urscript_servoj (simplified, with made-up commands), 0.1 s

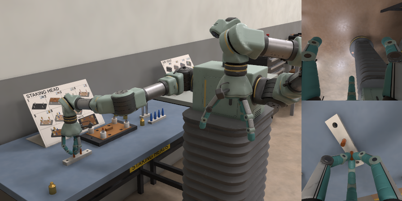R joints 85 5 96 75 63 100 36, 482 -547 48, 0 0 -100, 84 55 0, 5, tips 0 -10 145, 9 5 145, -9 5 145. L joints 128 38 -104 89 -105 125 -53, 486 230 365, 0 0 -100, 51 -86 0, 142, tips 0 82 147, 71 -41 147, -71 -41 147. Torso joints 392. Base. Camera 1261 570 698, -74 -61 -30, -63 78 -2
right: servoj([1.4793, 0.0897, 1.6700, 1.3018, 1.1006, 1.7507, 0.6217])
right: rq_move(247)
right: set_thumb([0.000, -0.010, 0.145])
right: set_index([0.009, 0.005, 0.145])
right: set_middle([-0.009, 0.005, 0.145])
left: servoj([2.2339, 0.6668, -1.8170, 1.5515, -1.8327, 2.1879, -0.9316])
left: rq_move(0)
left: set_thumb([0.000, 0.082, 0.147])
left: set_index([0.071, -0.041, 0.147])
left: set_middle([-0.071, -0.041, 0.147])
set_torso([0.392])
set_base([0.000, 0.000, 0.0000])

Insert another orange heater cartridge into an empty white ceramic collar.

right: servoj([1.5075, 0.0880, 1.6625, 1.3121, 1.0682, 1.7672, 0.6091])
right: rq_move(255)
right: set_thumb([0.000, 0.001, 0.140])
right: set_index([-0.004, -0.003, 0.137])
right: set_middle([0.005, -0.003, 0.137])
set_base([0.000, 0.000, 0.0001])
